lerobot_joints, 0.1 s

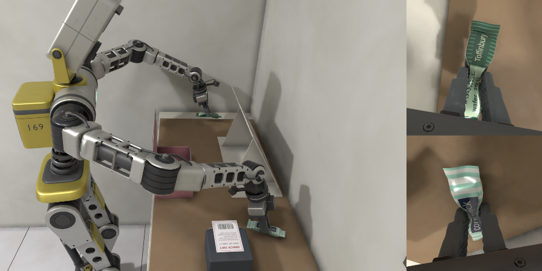R joints 85 45 -103 61 78 -62 55, 604 -401 41, 29 -18 -94, 53 85 0, 16. L joints 98 44 -122 67 -75 49 5, 608 331 67, 33 -9 -94, -25 -97 0, 16. Torso joints 466. Base. Camera 194 -1031 808, 24 82 -52, 97 -25 6
{"right_j1.pos": 85.1, "right_j2.pos": 45.2, "right_j3.pos": -102.9, "right_j4.pos": 61.4, "right_j5.pos": 78.0, "right_j6.pos": -61.5, "right_j7.pos": 54.7, "right_grip.pos": 15, "left_j1.pos": 98.2, "left_j2.pos": 43.8, "left_j3.pos": -121.5, "left_j4.pos": 66.9, "left_j5.pos": -75.2, "left_j6.pos": 49.0, "left_j7.pos": 4.8, "left_grip.pos": 15, "t1.pos": 465.6, "forward.pos": 0.0, "left.pos": 0.0, "turn_left.pos": 0.0}

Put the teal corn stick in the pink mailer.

{"right_j1.pos": 88.0, "right_j2.pos": 46.1, "right_j3.pos": -102.7, "right_j4.pos": 63.1, "right_j5.pos": 78.6, "right_j6.pos": -64.3, "right_j7.pos": 54.3, "right_grip.pos": 12, "left_j1.pos": 98.4, "left_j2.pos": 43.8, "left_j3.pos": -121.5, "left_j4.pos": 66.9, "left_j5.pos": -75.2, "left_j6.pos": 49.2, "left_j7.pos": 4.9, "left_grip.pos": 15, "t1.pos": 464.3, "forward.pos": 0.0, "left.pos": 0.0, "turn_left.pos": 0.0}
